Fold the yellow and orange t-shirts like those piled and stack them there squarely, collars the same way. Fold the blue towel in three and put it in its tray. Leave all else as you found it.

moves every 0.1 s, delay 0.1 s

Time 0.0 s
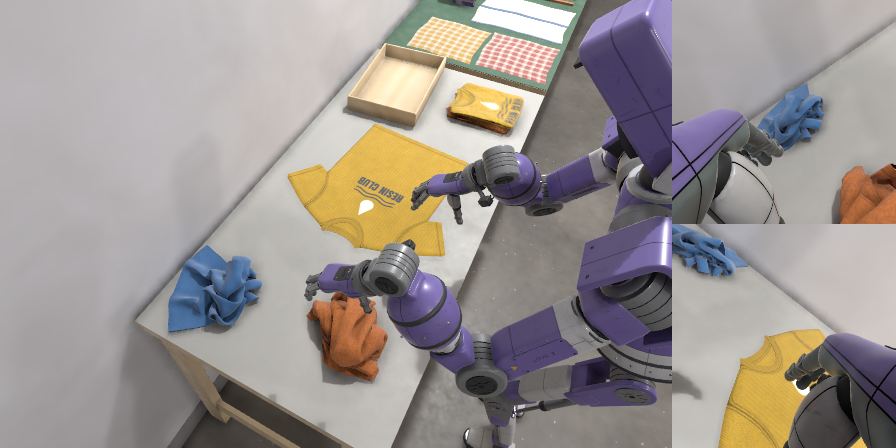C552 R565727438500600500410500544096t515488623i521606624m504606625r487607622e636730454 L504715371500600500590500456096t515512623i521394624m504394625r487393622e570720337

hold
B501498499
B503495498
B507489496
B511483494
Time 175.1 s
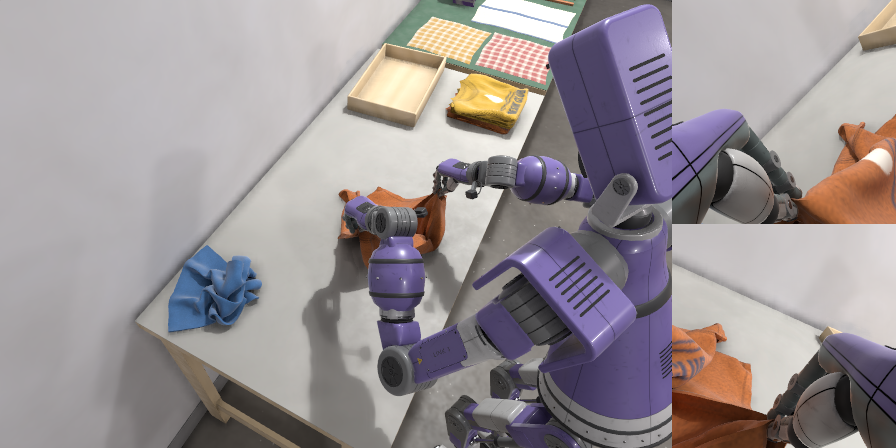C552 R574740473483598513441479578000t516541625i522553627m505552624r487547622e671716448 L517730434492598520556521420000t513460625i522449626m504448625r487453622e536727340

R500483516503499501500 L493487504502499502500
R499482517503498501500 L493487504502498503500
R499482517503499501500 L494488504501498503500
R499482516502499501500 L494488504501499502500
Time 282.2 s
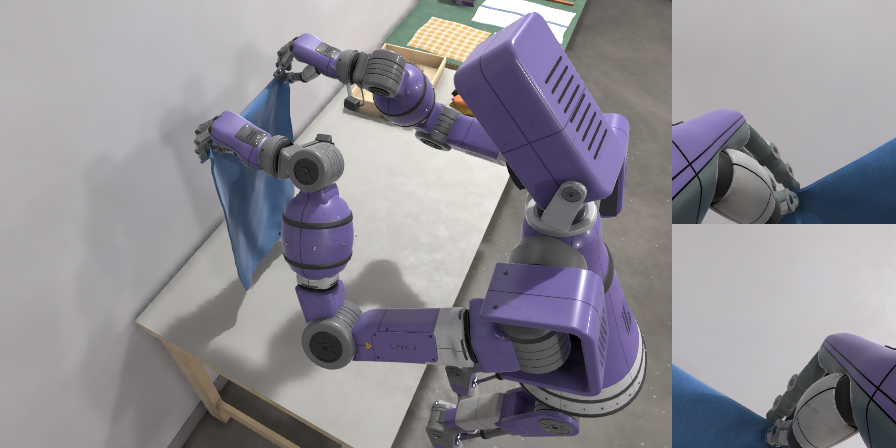C552 R475641460433567533440426530000t516537625i522553626m505550626r488547622e564683467 L448641406433567533560574471000t517454622i523441627m503447624r488452622e501688339

hold
hold
hold
hold
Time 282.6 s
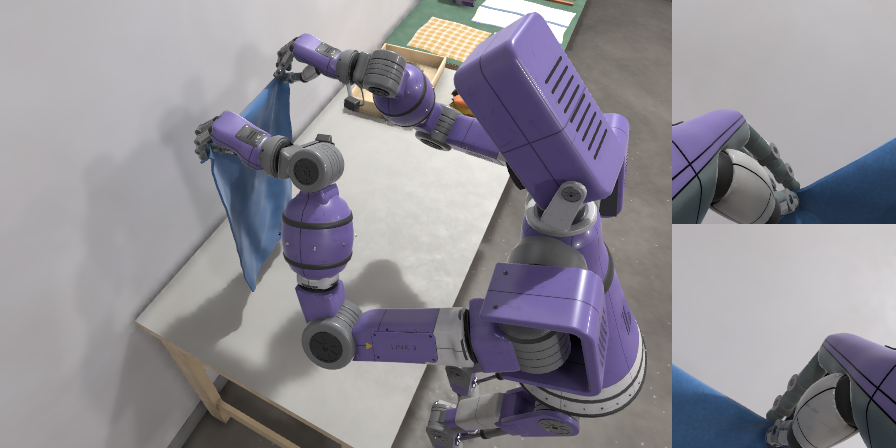C552 R475641460433567533440426530000t516537625i522553626m505550626r488547622e564683467 L448641406433567533560574471000t517454622i523441627m503447624r488452622e501688339

hold
hold
hold
hold
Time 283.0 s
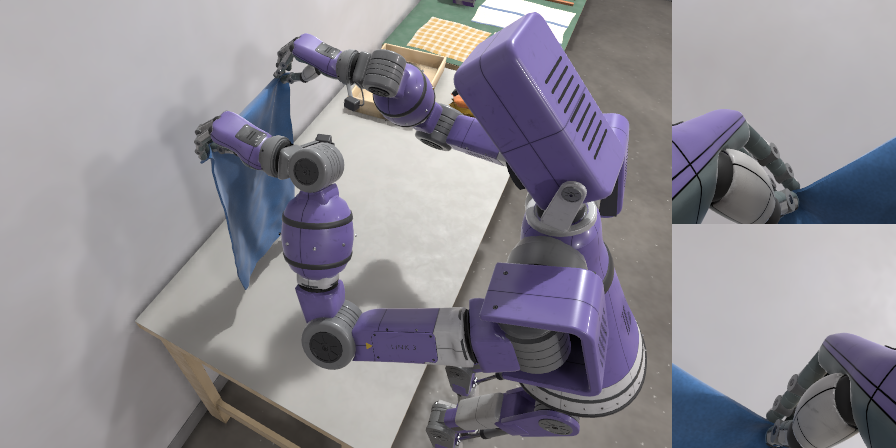C552 R475641460433567533440426530000t516537625i522553626m505550626r488547622e564683467 L448641406433567533560574471000t517454622i523441627m503447624r488452622e501688339

hold
hold
hold
hold
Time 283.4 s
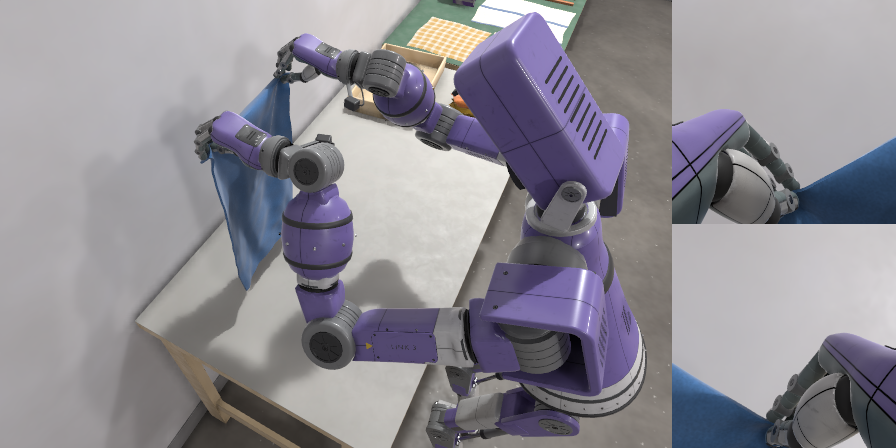C552 R475641460433567533440426530000t516537625i522553626m505550626r488547622e564683467 L448641406433567533560574471000t517454622i523441627m503447624r488452622e501688339

hold
hold
hold
hold
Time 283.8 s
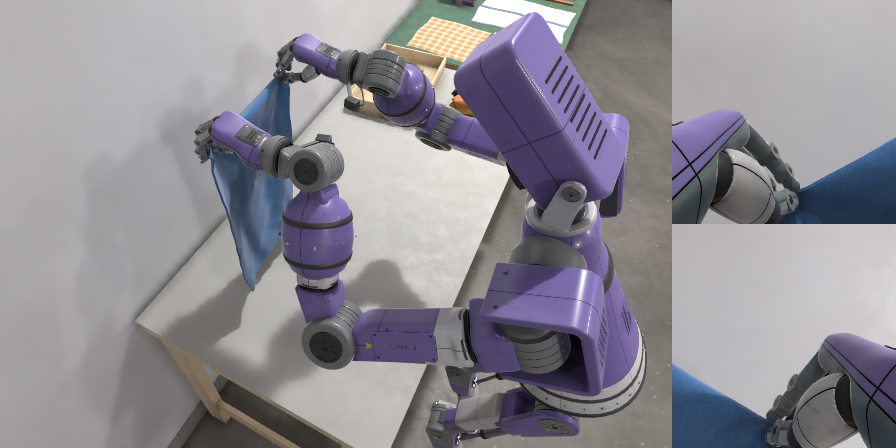C552 R475641460433567533440426530000t516537625i522553626m505550626r488547622e564683467 L448641406433567533560574471000t517454622i523441627m503447624r488452622e501688339

hold
hold
hold
hold
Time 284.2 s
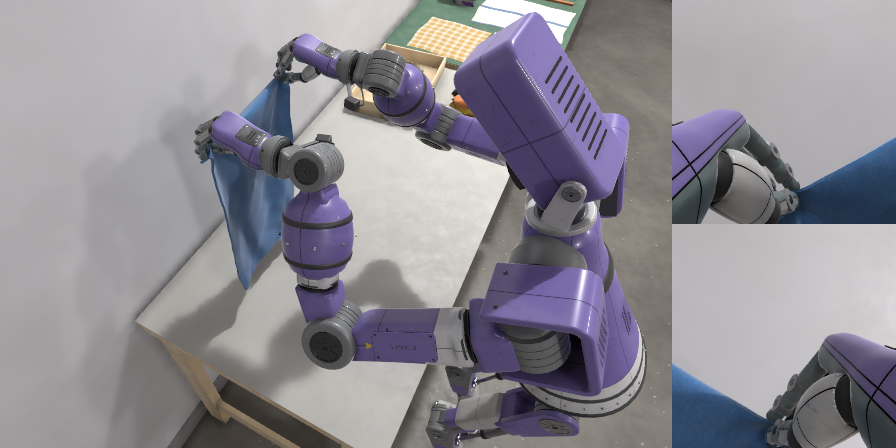C552 R475641460433567533440426530000t516537625i522553626m505550626r488547622e564683467 L448641406433567533560574471000t517454622i523441627m503447624r488452622e501688339

hold
hold
hold
hold
